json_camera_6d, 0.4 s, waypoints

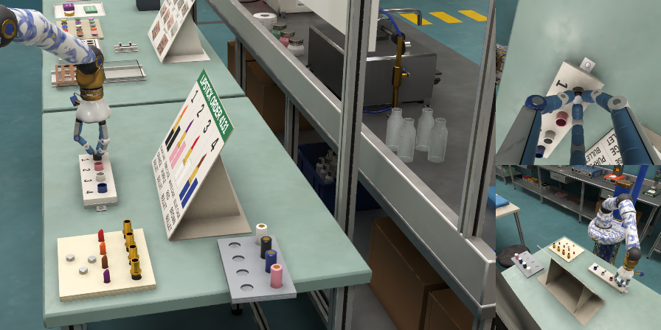R -406 -42 2025, -1 90 43, 97 -10 22, 13, tips 0 -15 146, 12 7 146, -13 6 146. Base. Camera 883, 0 -90 -43
{"arm": {"position": [-0.406, -0.042, 2.025], "rotation": [-0.245, -0.420, 0.874, 0.970, -0.099, 0.224], "gripper": 0.013, "thumb": [0.000, -0.015, 0.146], "index": [0.012, 0.007, 0.146], "middle": [-0.013, 0.006, 0.146]}, "base": [0.000, 0.000, 0.000]}

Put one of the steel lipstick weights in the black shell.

{"arm": {"position": [-0.406, -0.041, 2.026], "rotation": [-0.245, -0.420, 0.874, 0.970, -0.099, 0.224], "gripper": 0.014, "thumb": [0.000, -0.016, 0.146], "index": [0.013, 0.008, 0.146], "middle": [-0.014, 0.007, 0.146]}, "base": [0.000, 0.000, 0.000]}
